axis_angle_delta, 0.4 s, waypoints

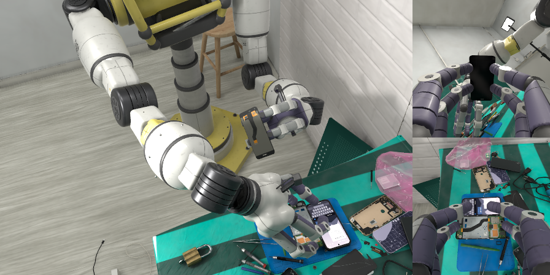R 1040 -65 79, 15 66 -74, 97 -24 -1, 33, tips 29 -33 231, 29 26 230, -29 68 235, -29 -71 235. L 775 -53 176, 31 -80 51, -51 -60 -62, 40, tips 29 33 234, 29 -33 234, -29 -33 234, -29 37 234. Camera 1423 -423 1011, -63 20 -75, 44 89 -13

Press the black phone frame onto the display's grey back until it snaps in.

right position: -3.4 0.0 9.9; rotation: 0.89 0.43 -0.14 17.7; gripper: 3.3; thumb: 0.0 0.0 0.0; index: 0.0 0.0 0.0; middle: 0.0 -2.5 -0.3; ring: 0.0 2.5 -0.2
left position: 0.0 -0.1 0.0; gripper: 2.5; thumb: 0.0 -0.2 -0.1; index: 0.0 0.5 -0.2; middle: 0.0 0.5 -0.2; ring: 0.0 -0.7 -0.2
